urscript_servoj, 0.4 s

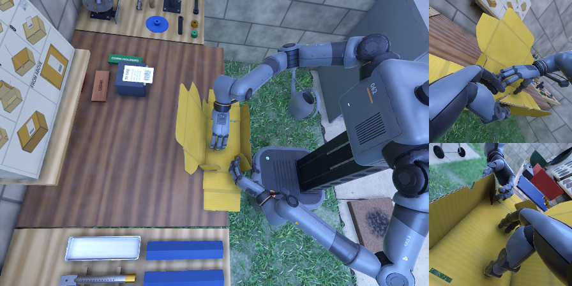R joints 42 32 -40 92 76 -73 -42, 570 -25 778, 1 2 -100, 4 100 2, 81, tips 16 -3 123, 28 94 125, 6 94 124, -17 95 121. L joints 2 61 -28 120 121 -16 9, 480 92 812, -5 -97 -24, -100 5 -1, 37, tips 17 -24 124, 26 -73 125, 6 -81 124, -15 -68 121. Torso joints 559. Base. Camera 739 359 1636, -16 -38 -91, -99 3 16
servoj([0.7390, 0.5627, -0.6939, 1.6033, 1.3334, -1.2704, -0.7252]) # right
rq_move(40) # right
set_thumb([0.016, -0.003, 0.123]) # right
set_index([0.028, 0.094, 0.125]) # right
set_middle([0.006, 0.094, 0.124]) # right
set_ring([-0.017, 0.095, 0.121]) # right
servoj([0.0297, 1.0576, -0.4946, 2.0879, 2.1182, -0.2733, 0.1596]) # left
rq_move(157) # left
set_thumb([0.017, -0.024, 0.124]) # left
set_index([0.026, -0.073, 0.125]) # left
set_middle([0.006, -0.081, 0.124]) # left
set_ring([-0.015, -0.068, 0.121]) # left
set_torso([0.559])
set_base([0.000, 0.000, 0.0000])

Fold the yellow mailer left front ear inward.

servoj([0.7243, 0.5577, -0.6909, 1.5805, 1.3472, -1.2565, -0.7559]) # right
rq_move(47) # right
set_thumb([0.016, 0.000, 0.123]) # right
set_middle([0.006, 0.094, 0.125]) # right
servoj([0.1074, 1.0668, -0.5847, 2.0856, 2.0808, -0.2098, 0.2142]) # left
rq_move(193) # left
set_thumb([0.018, -0.032, 0.121]) # left
set_index([0.025, -0.064, 0.123]) # left
set_middle([0.006, -0.076, 0.124]) # left
set_ring([-0.015, -0.071, 0.121]) # left
set_base([0.000, 0.000, -0.0002])
